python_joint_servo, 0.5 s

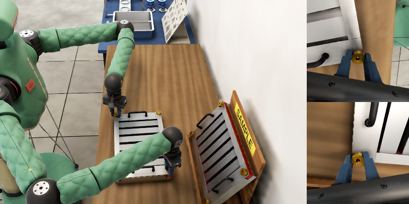R joints 86 57 -84 92 87 -92 11, 835 -421 55, 0 0 -100, -42 91 0, 23. L joints 90 24 -91 120 -91 89 -11, 572 -76 56, 0 0 -100, -95 30 0, 25. Torso joints 580. Base. Camera 746 -1233 1154, 1 75 -66, 100 0 2
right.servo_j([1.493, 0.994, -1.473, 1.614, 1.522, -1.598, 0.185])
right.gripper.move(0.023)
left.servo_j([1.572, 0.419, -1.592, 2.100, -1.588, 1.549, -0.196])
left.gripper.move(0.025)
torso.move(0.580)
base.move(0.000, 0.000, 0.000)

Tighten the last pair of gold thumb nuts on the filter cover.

right.servo_j([1.493, 0.992, -1.473, 1.611, 1.522, -1.599, 1.323])
right.gripper.move(0.013)
left.servo_j([1.576, 0.419, -1.596, 2.099, -1.585, 1.549, -1.328])
left.gripper.move(0.015)
